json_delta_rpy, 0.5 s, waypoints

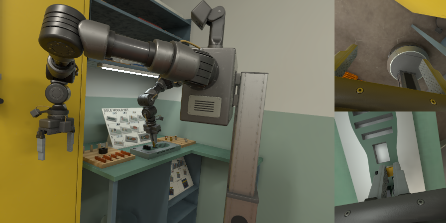R 437 -349 87, -9 -33 -94, -96 28 0, 12. L 519 362 170, 0 0 -100, 0 -100 0, 110. Base. Camera -79 934 409, 32 -94 -9, -94 -33 8

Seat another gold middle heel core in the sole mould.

{"right": {"position": {"x": 8.0, "y": 26.2, "z": -7.0}, "rotation": {"roll": 0.2, "pitch": 0.0, "yaw": 0.0}, "grip": 0.00}, "left": {"position": {"x": 0.0, "y": 0.6, "z": -0.1}}}
